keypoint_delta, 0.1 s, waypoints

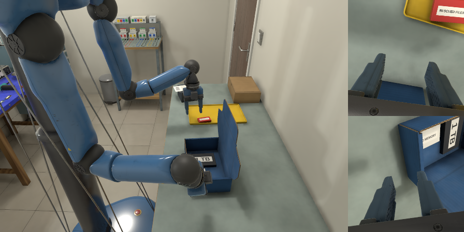R 72 610 505, 26 84 48, -5 -48 87, 34. L 81 624 988, 5 98 -17, 99 -3 11, 60. Base. Camera 745, -2 55 83, 100 3 0

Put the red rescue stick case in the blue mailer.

R500499502502501496502503497 L516500548501501505501500499 B500500500
